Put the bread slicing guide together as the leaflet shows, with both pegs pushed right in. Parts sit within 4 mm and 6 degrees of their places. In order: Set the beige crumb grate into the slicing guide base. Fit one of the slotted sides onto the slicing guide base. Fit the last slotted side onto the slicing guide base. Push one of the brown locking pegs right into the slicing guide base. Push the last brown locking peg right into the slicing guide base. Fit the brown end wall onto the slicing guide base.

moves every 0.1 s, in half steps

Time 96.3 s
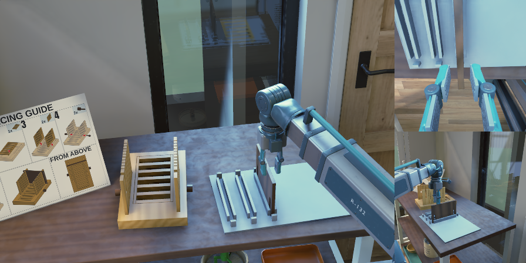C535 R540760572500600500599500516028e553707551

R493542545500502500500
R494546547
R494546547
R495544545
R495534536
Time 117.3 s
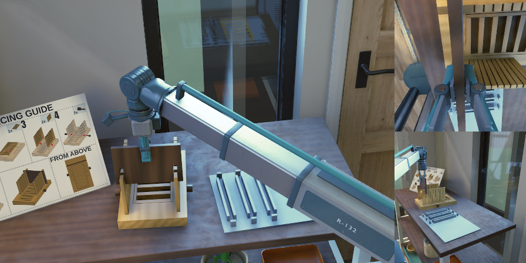C535 R454741570500600499497501600009e474690556

R500450500
R502430499500502500500
R500414500500512500500
R501416502500526500500
R500436504500546500500
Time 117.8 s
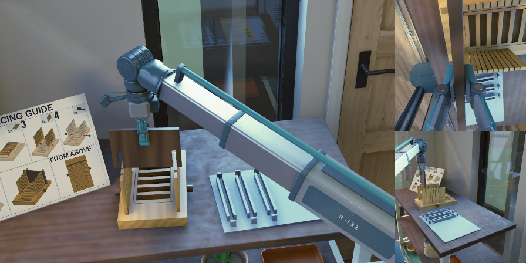C535 R454726570500600499506501600009e473678556

R499462507500566500500
R500488509500584500500
R501504511500594500500
R501514511500600500500
R501518511501602502500
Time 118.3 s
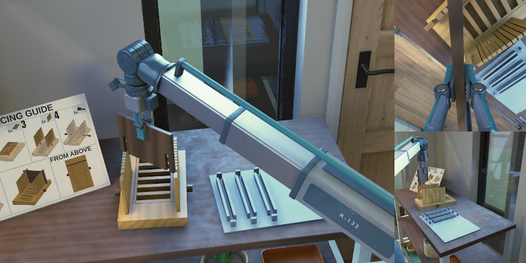C535 R454725572500600500565500576009e473675558

R500518509501602502500
R500518509500602500500
R500516509500594500500
R498516510500582500500
R499514507500562500500
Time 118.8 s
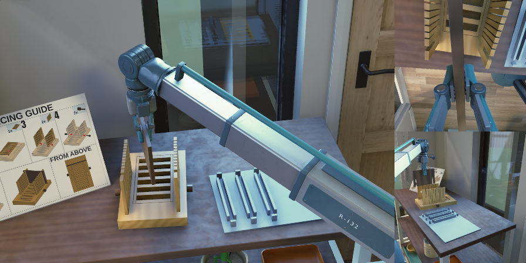C535 R454729574500600500598500518009e473679559

R500510504500542500500
R501506502500524500500
hold
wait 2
R500498500
hold
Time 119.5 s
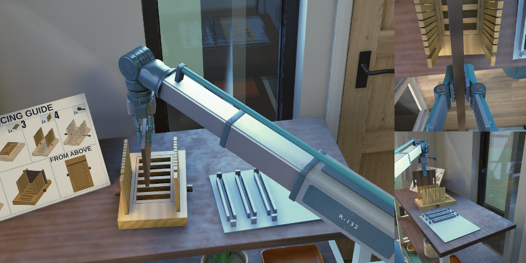C535 R454730574500600500600500503009e473680560

R500494500500496500500
R500486500500488500500
R501478497500474500500
R502472495500456500500
R501472493500438500500
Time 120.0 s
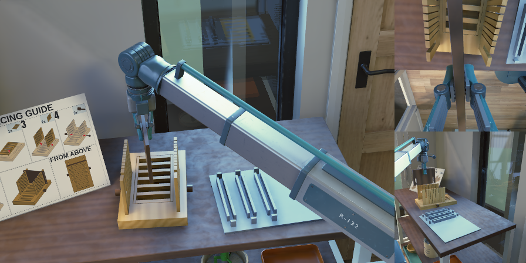C535 R454727574500600500598500521009e474677560

R500476491500422500500
R499484489500412500500
R499492489500408500500
R501496488500406500500
R502498490500406500500
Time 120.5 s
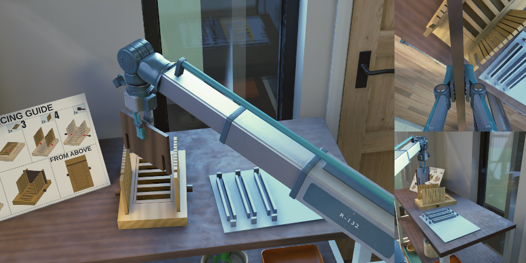C535 R454724572499600500565501576009e474675558

R502502490500406500500
R500508491500410500500
R500516491500418500500
R500522491500432500500
R502524495500450500500
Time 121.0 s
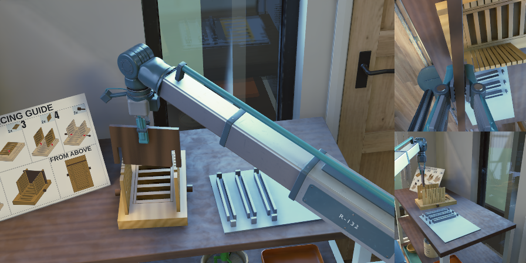C535 R454727570500600499510501599009e474677556

R501524497500470500500
R500518500500484500500
hold
hold
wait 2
R500504500500498500500
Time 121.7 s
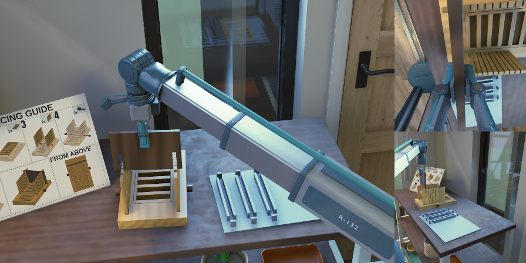C535 R454730570500600499500501600009e474680556

R500508500500496500500
R500516500
R500518500500496500500
R502516499500496500500
R502510499
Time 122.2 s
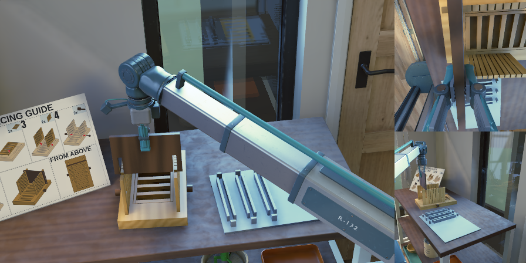C535 R454733570500600499497501600009e474683556

hold
hold
hold
R500508500
R500520500
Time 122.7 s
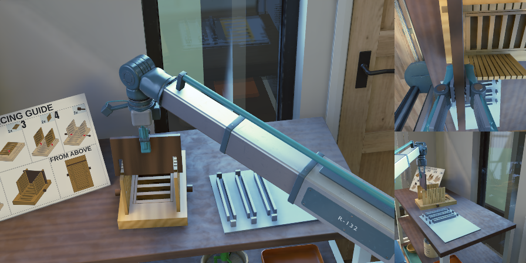C535 R454734570500600499497501600009e474683556

R500540500
R498556501
R500562500
R500556500
R500540500
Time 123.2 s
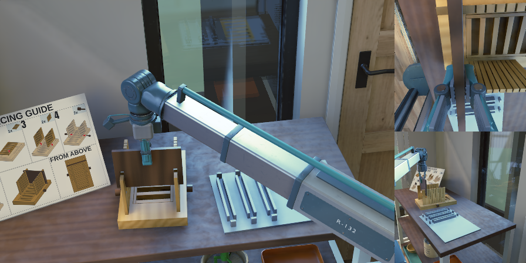C535 R454746570500600499497501600009e474693556

R500524500
R500512500
R500506500
hold
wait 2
R500502500
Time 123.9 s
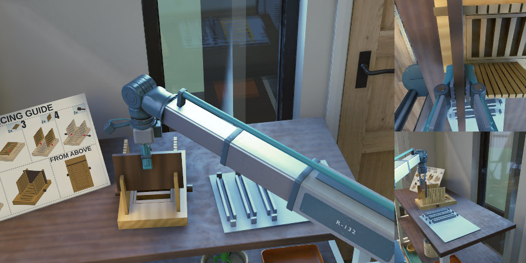C535 R454748570500600499497501600009e474696556

R500504500
R500510500
R500512500
R502512499
R502508499
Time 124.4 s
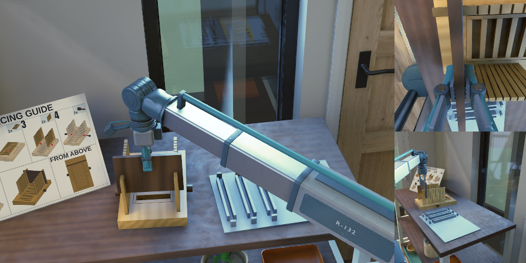C535 R454751570500600499497501600009e474698556

hold
hold
R500500500
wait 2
R500500500
R500502500
R500506500
